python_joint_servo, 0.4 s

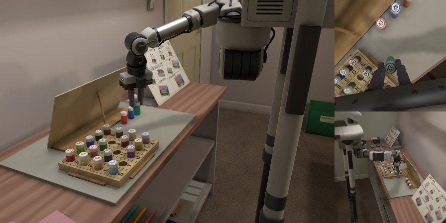R joints 82 107 -97 130 -90 73 -96, 614 -138 138, 11 -9 -99, -60 -80 1, 25. Torso joints 673. Base. Camera 188 767 525, 29 -87 -39, -95 -31 -1
arm.servo_j([1.439, 1.876, -1.700, 2.267, -1.562, 1.274, -1.670])
arm.gripper.move(0.025)
torso.move(0.673)
base.move(0.000, 0.000, 0.000)

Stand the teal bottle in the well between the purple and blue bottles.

arm.servo_j([1.221, 1.883, -1.671, 2.409, -1.577, 1.326, -1.229])
arm.gripper.move(0.017)
